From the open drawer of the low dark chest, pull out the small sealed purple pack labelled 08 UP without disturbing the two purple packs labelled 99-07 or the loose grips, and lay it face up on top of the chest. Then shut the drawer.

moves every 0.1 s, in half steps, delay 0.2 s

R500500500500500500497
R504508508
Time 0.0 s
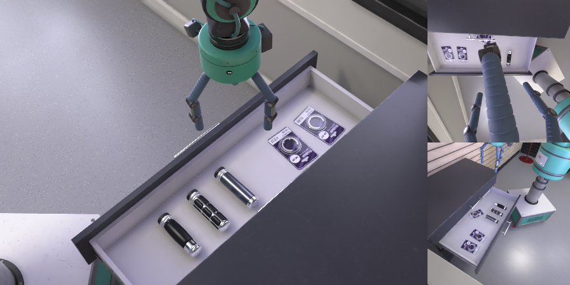C556 R494706410500600500496500400128e409539391

R511522519500502500491
R519544533
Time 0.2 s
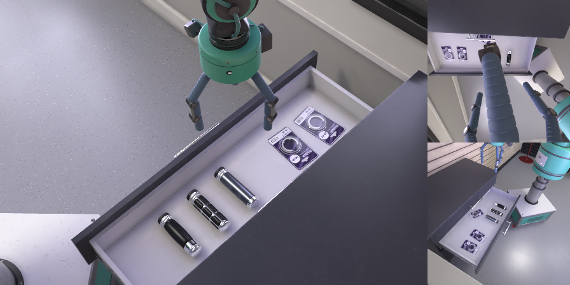C556 R494706410500600500496500400128e409539391

R528562548500502500486
R535576559500504500500
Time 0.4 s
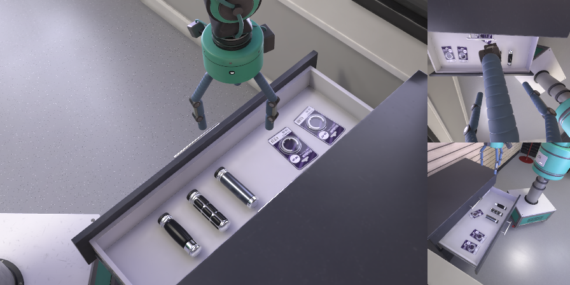C556 R496709412500600500496500400120e410540392

R537580563501504498494
R537582563
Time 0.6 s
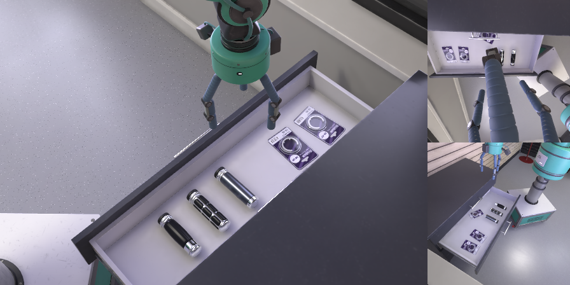C556 R499717418499600500495500400112e415545396

R539582564501502498495
R539584564501504498500
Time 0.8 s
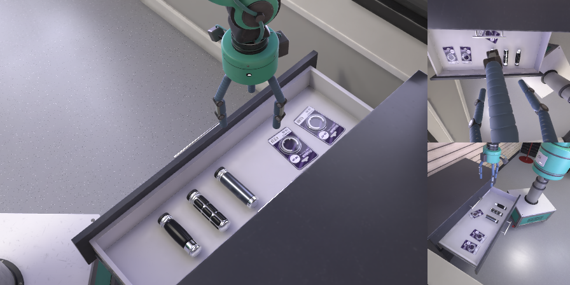C556 R503725424499600500493499400106e421553400

R537584560501504498495
R535586559
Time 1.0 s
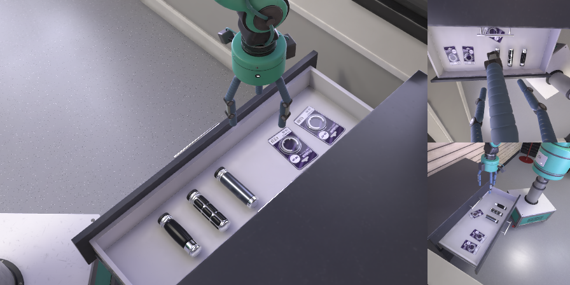C556 R507734431499600499492499400101e427561405

R535588559502502497496
R534590557
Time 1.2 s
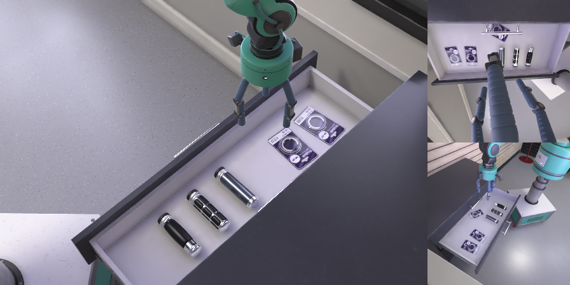C556 R511743437499600499491499400096e432570409

R532590553502502497497
R533592552
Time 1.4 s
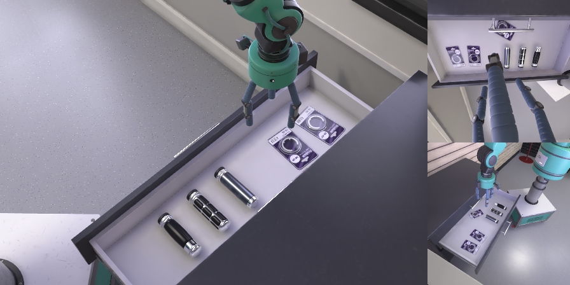C556 R514753444499600499490499400091e437579414

R531592551500502497500
R530594549
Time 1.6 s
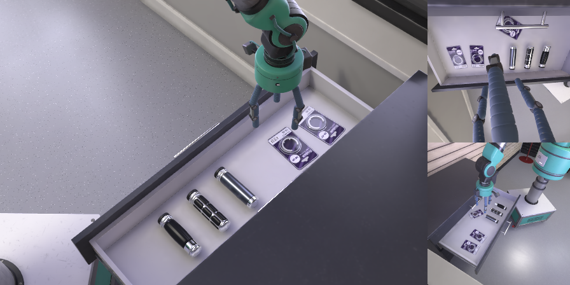C556 R517762449499600500490500401088e440589418

R528596548502502497496
R528596545502502497500
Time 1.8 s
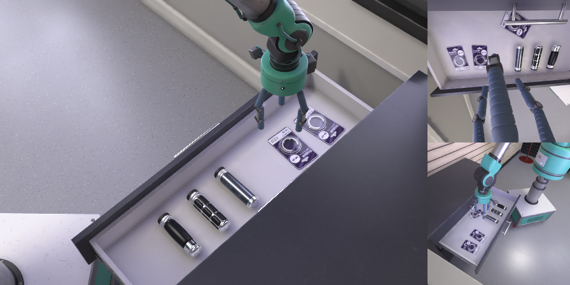C556 R521772454499600499489499401088e444599422

R528598542
R526598541
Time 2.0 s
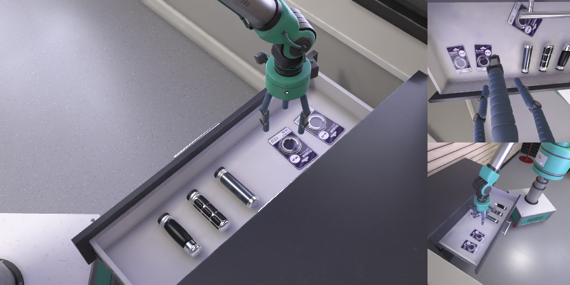C556 R524782459499600499488499401084e446610425

R524598540
R521586535
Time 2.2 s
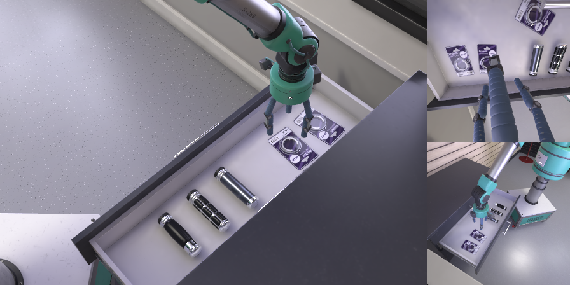C556 R526793464499600499488499401084e448622428

R516568525
R512542514
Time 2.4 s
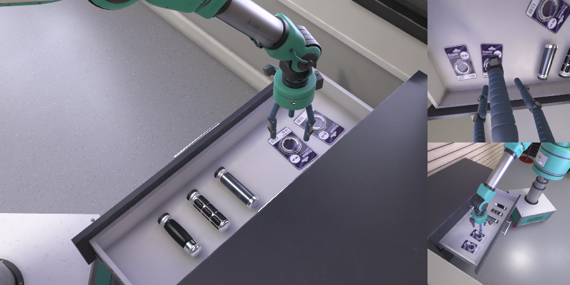C556 R529803468499600499488499401084e449635430

R505522507
hold
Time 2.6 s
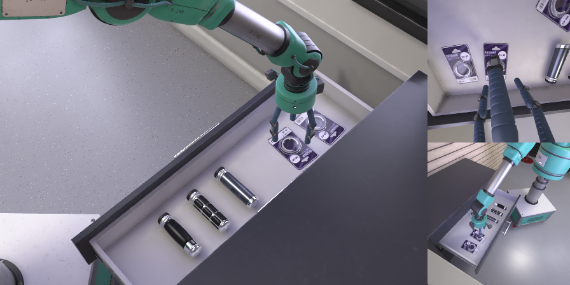C556 R530809470499600499488499401084e449644431

hold
R501500498
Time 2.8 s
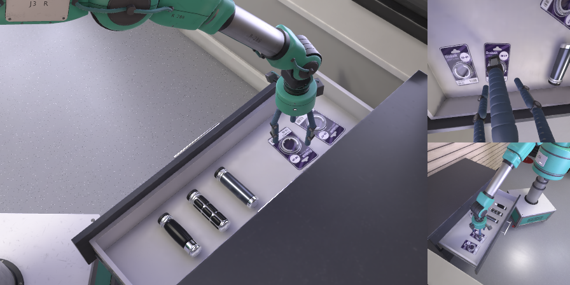C556 R530811471500600499488499401084e449648432

hold
hold
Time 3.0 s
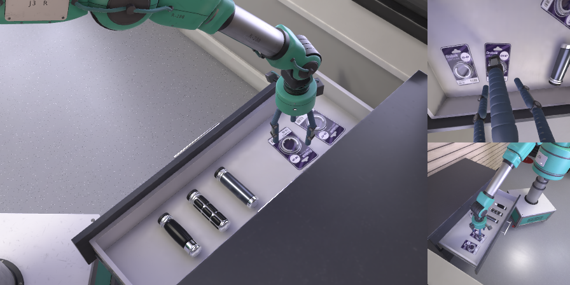C556 R530811471500600500488500401084e449647432

hold
R498518503
R495538506
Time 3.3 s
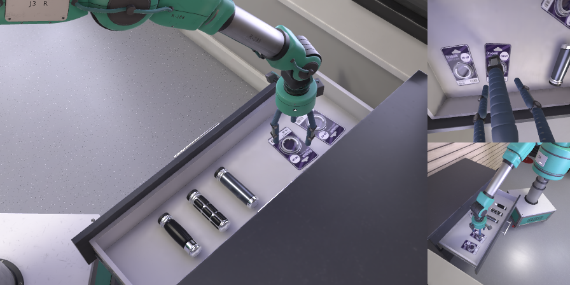C556 R531811471500600500488500401084e449647431

R492554507
R495550506
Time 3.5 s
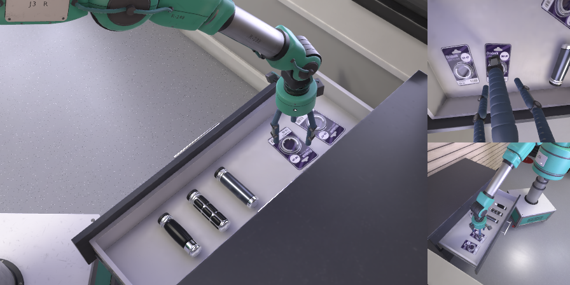C556 R531812471500600500488500401084e449649432

R496540502
R499528502
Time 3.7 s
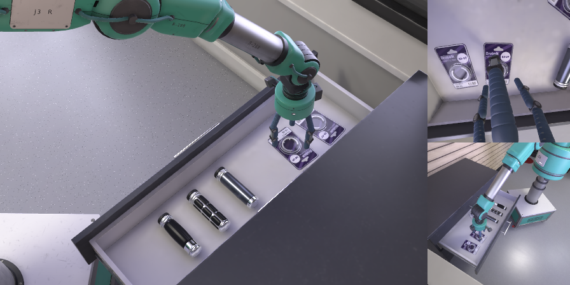C556 R530818472500600500488500401084e448654432

R500512500
hold
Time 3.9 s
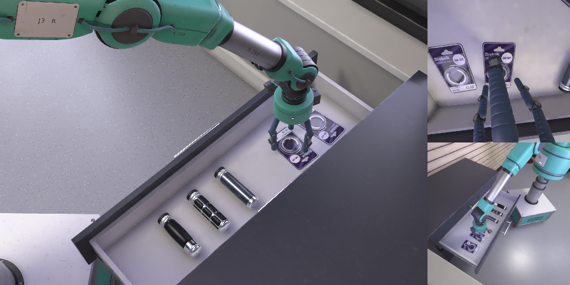C556 R529823472500600500488499401084e448659432

hold
R500500500500500500475
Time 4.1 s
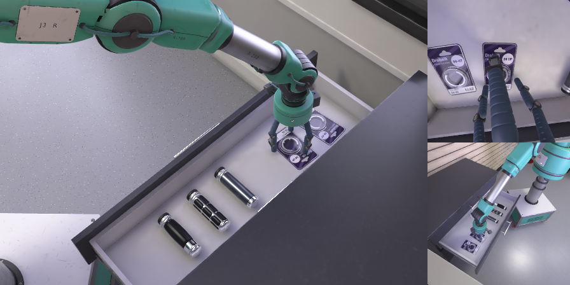C556 R529825472500600500488500401084e447661432

hold
hold
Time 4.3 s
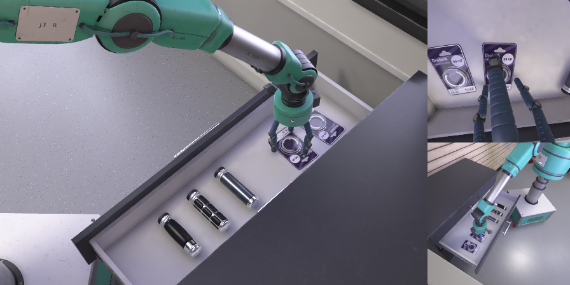C556 R530824472500600500488500401084e447661432

hold
hold
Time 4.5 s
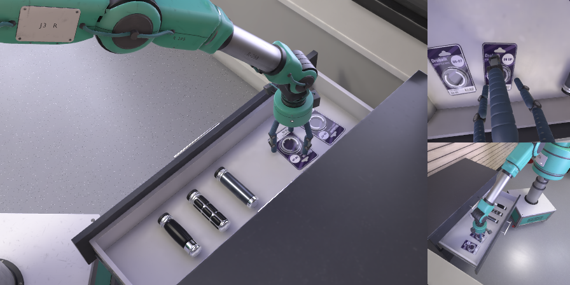C556 R529825472500600500488500401080e447661432

hold
R498498499
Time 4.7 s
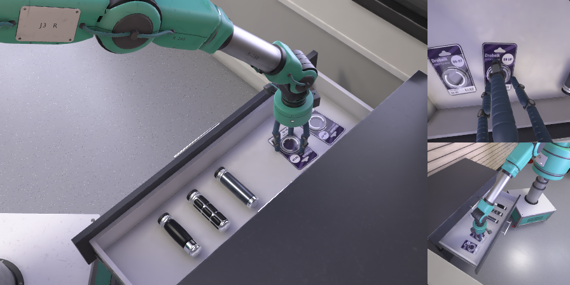C556 R530825472500600500488500401062e447661432

R500494500
R500486500
R500472500
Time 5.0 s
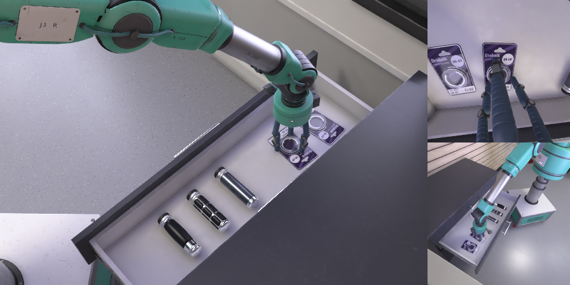C556 R529824472500600500488500401062e447661432

R500456500
R502442501
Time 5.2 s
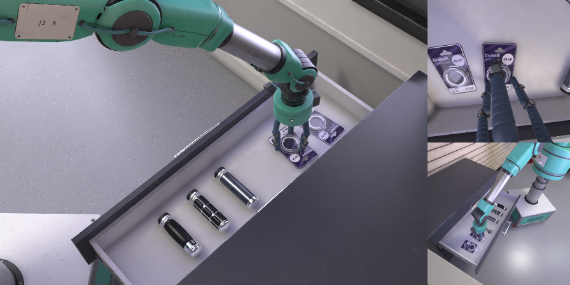C556 R529823472500600500488500401062e448660432

R500434500
R498444499
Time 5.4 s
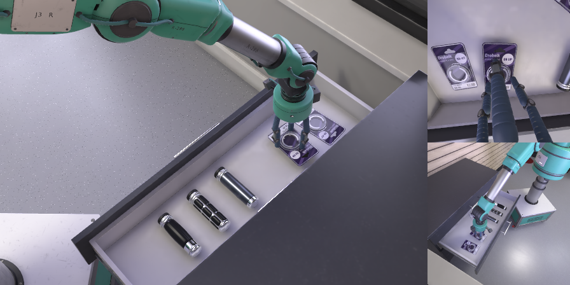C556 R530818472501600500488500401062e448655432

R500458500
R500480500
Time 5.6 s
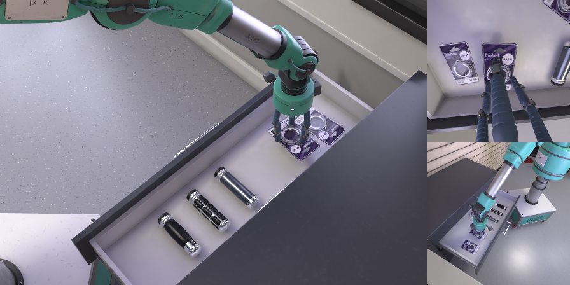C556 R529811472501600500488500401062e448648432

R500492500
hold
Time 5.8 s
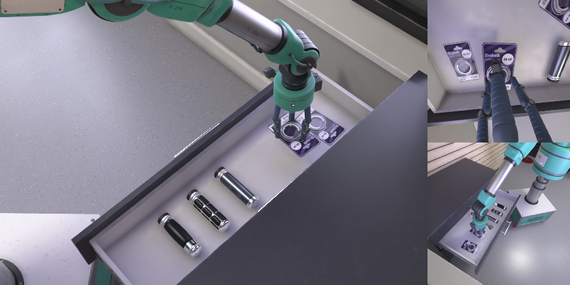C556 R529807472500600500488500401062e448643432

hold
hold
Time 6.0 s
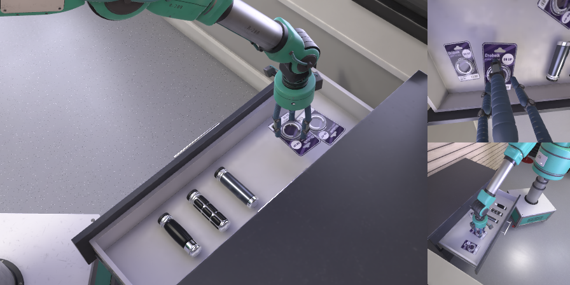C556 R529807472500600500488500401062e448642432

R502482494
R503460487
R506432479
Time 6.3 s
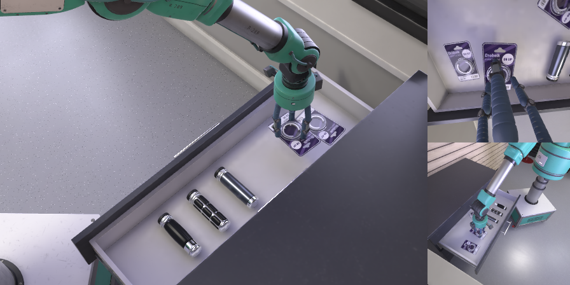C556 R529807472500600500488500401062e448642432

R507416472
R509402466
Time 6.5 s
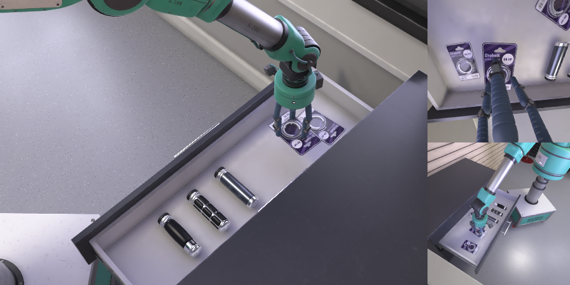C556 R530803471500600500488500401062e449638432

R507400462
R509398463
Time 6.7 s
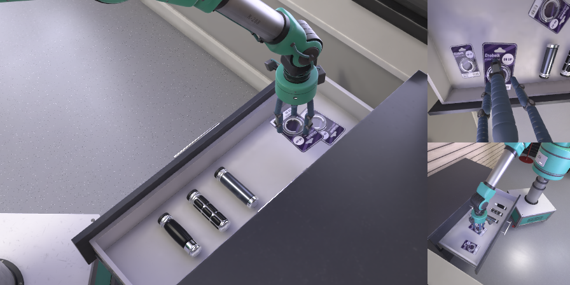C556 R531795468501600500488500401062e449629430

R509398463
R512402456
